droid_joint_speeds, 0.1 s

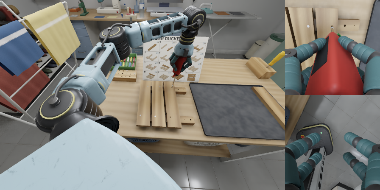R joints 82 81 -77 123 -88 94 -36, 386 -321 151, 1 1 -100, -20 -98 -1, 35, tips 18 -26 131, 19 26 131, -19 26 131, -19 -26 131. L joints 96 41 -85 72 -88 99 -15, 566 255 208, 1 -1 -100, 69 -73 2, 15, tips 22 15 128, 19 -16 129, -19 -15 128, -19 18 130. Torso joints 740. Base. Head 46 52. Camera 102 52 555, 43 45 -78, 72 -69 0

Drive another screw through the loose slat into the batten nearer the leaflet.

[0.00, 0.00, 0.00, 0.00, 0.00, 0.00, 0.00, 0.69, 0.000, 0.000, 0.000, 0.000, 0.000, 0.000, 0.000, 0.000, 0.000, 0.000, 0.000, 0.000, 0.00, 0.00, 0.00, 0.00, 0.00, 0.00, 0.00, 1.00, 0.000, 0.000, 0.000, 0.000, 0.000, 0.000, 0.000, 0.000, 0.000, 0.000, 0.000, 0.000, 0.000, 0.000, 0.000, 0.00, 0.00, 0.00]
